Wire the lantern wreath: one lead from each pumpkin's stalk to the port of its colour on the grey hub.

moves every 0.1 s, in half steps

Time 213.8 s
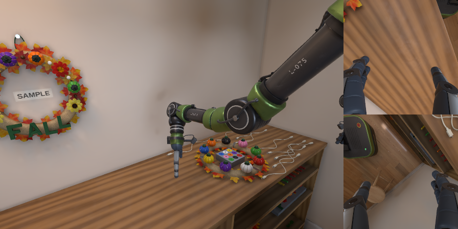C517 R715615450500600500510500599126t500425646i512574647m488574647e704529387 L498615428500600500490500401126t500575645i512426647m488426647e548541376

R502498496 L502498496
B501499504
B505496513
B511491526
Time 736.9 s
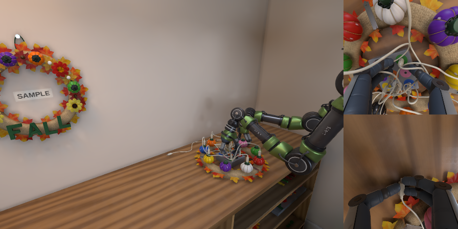C517 R622656543507596473530472409004t500491627i512511630m488512631e697596493 L578638484516599501403516484031t500525646i512477647m488476646e635613424

R491494533 Lt500499499
Rt500505498i500494497m500492496
Rt500504499i500495498
Rm500493496 Lm500499500
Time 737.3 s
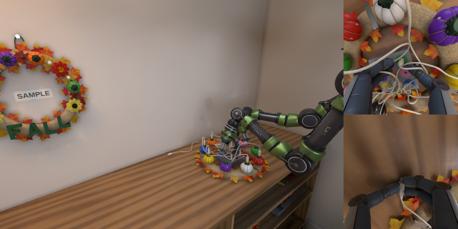C517 R621656546509596474529472409004t500490628i512511630m488512631e693592496 L578638484517599501403516484030t500524645i512477647m488476647e635613424

Lm500500499
Lm500501500
Rt500504498i500497498m500495497
Rt500501499i500499499m500498499
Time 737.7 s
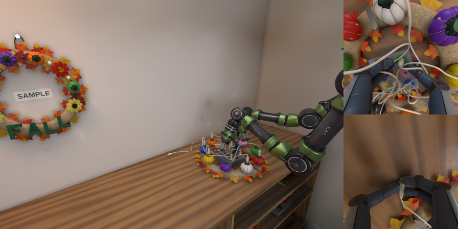C517 R621656546509596474529472408004t500490628i512511631m488512631e693592496 L578637484517599501403516484030t500524645i512477647m488477647e635613424

Rt500499500i500501500m500501500 Lt500501501m500499500
Rt500498500i500502500m500502500
Rt500497500i500504500m500503500
Rt500496500i500505500m500504500
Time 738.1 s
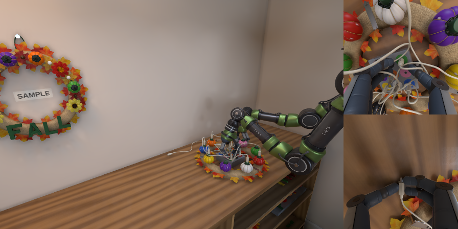C517 R621656546509596474529472408010t500487629i512514631m488515631e693592496 L578637484517599501403516484030t500524646i512477647m488477647e635613424

Rt500493501i500506500m500505500
Rt500494501
hold
Rt500497500
hold
Rt500497501
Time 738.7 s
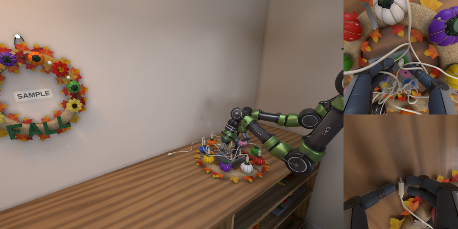C517 R621656546509596474529473408021t500480629i512519631m488519631e693592496 L578637484517599501403516484031t500524646i512477647m488477647e635613424

hold
Lt500500499
R503496499
R501480498
R501462498t500498501
R499446497
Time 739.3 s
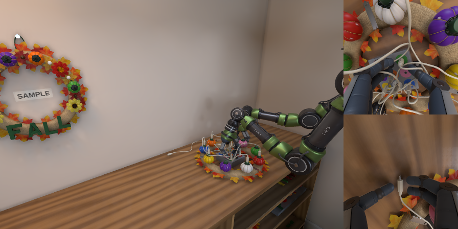C517 R621653546509596474529473408023t500479630i512519631m488519631e693592496 L578638484517599501403516484030t500524645i512477647m488477647e635613424

R499440497t500501500 Lm500500501
R501454498 Lt500500501m500501500
R501472498 Lm500500499
Lm500500499
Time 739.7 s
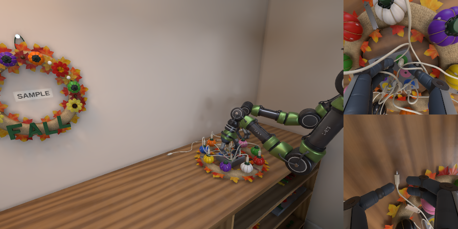C517 R620646546508596474529473408022t500480630i512519631m488519631e693591496 L578637484517599501403516484029t500524646i512477647m488478646e635613424

Lm500499500
hold
hold
R503502499516500504500 Lt500501500
R503506497529500508500
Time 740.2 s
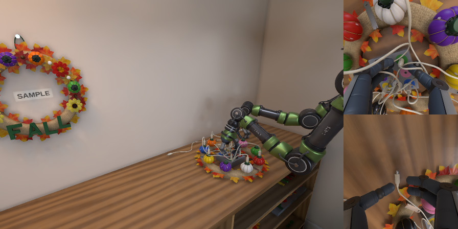C517 R620646546508597477530476408022t500480630i512519631m488519631e693592495 L578638484517599501403516484030t500524646i512477647m488477646e635613424

R504514495540498512500
R504518495541498515500
R505538498536496513500
R504554500528496510500
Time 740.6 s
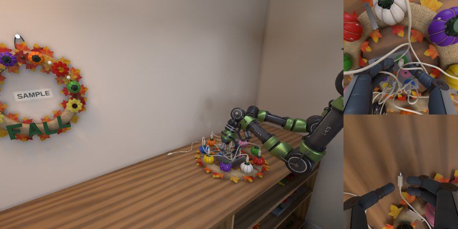C517 R620649546501600496531496405022t500480630i512519631m488519631e699600487 L578637484517599501403516484030t500524646i512477647m488477646e635613424

R504558502
R503548499509498504500
R503530499 Lm500499501
hold
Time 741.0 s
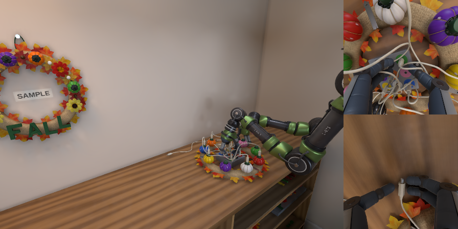C517 R620657547499600504533504406022t500480629i512519631m488519631e702602485 L578637484517599501403516484030t500524646i512477647m488477647e635613424

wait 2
Lm500499500
Ri500501500
Rt500504500i500496500m500496500
Rt500505500m500495500
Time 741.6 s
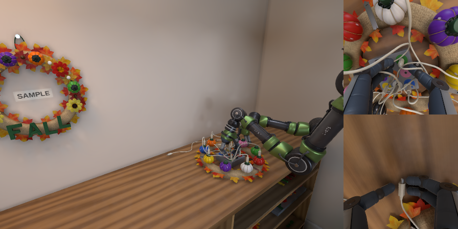C517 R620657547498600504533504406021t500481629i512518630m488518630e702602485 L578637484517599501403516484030t500524646i512477647m488477647e635613424

Ri500495500 Lt500500499m500499499
Rt500504500i500496500m500495500
R503506497t500504501i500496501m500496501
Rt500504501i500496501m500496501
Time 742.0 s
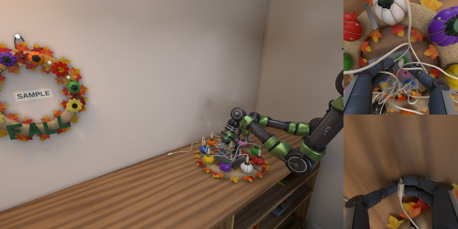C517 R620657547498600504533504406009t500486629i512513630m488513631e702602485 L578637484517599501403516484030t500524645i512477647m488477646e635613424

Rt500499501i500496501m500501501
Rt500501499i500499499m500498499 Lt500501501
Rt500506496i500497497m500495497 Lm500499501
Rt500510494i500494496m500493496
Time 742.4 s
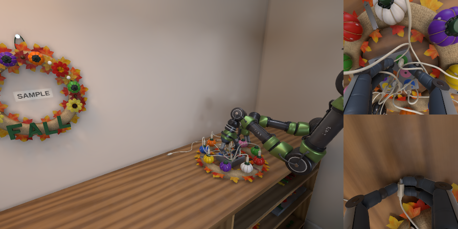C517 R620657546498600504533504406007t500487628i512511630m488512630e702602485 L578638484516599501403516484030t500524645i512477647m488477646e635613424

Rt500510494m500493496
Rm500493497
Rt500508496
Lm500499500
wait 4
R507494509
R509486519
